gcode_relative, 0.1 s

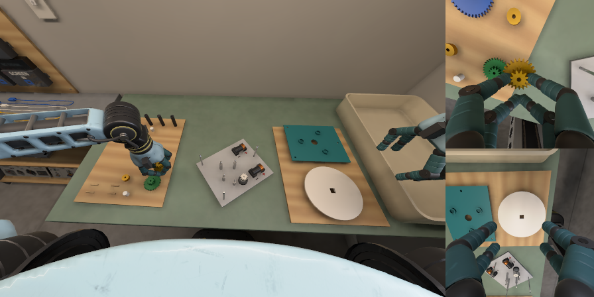R 311 -414 1038, 0 0 -100, -100 0 0, 64, tips 19 -40 131, 19 40 131, -19 40 131, -19 -40 131. L 332 224 896, 0 0 -100, 36 -93 0, 20, tips 19 17 130, 19 -19 130, -19 -4 131, -19 6 131. Base. Camera 122 3 1351, 55 2 -84, 4 -100 0

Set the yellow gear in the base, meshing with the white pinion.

T1 G91 G1 X0.0 Y0.0 Z0.0 A0.0 B0.0 C0.0 S64.3
T2 G91 G1 X-3.1 Y-25.1 Z3.2 A0.1 B-0.1 C-7.2 S4.9
